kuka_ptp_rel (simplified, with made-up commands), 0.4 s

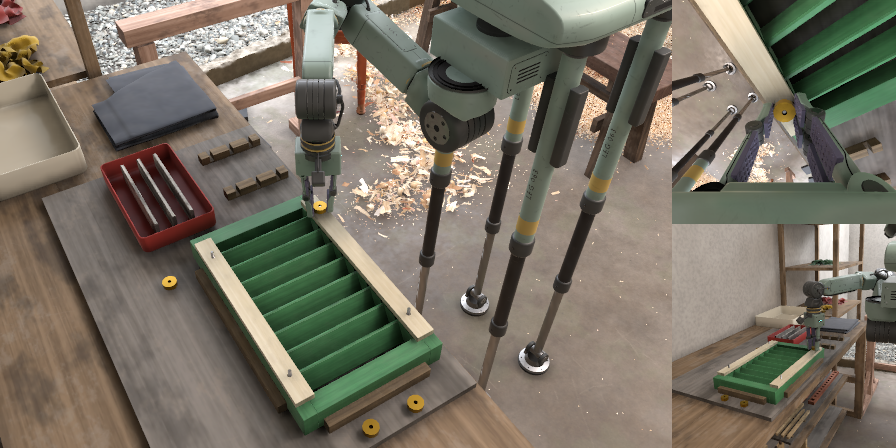R joints 86 109 -72 139 -64 87 -2, 513 -57 101, -1 0 -100, 84 -54 0, 26. Torso joints 587. Base. Camera 1007 747 981, -39 -59 -71, -83 56 0

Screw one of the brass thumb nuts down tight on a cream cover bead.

PTP_REL {A1 0.26, A2 0.14, A3 -0.01, A4 0.34, A5 -0.19, A6 -0.39, A7 51.64}
GRIP(0.4)
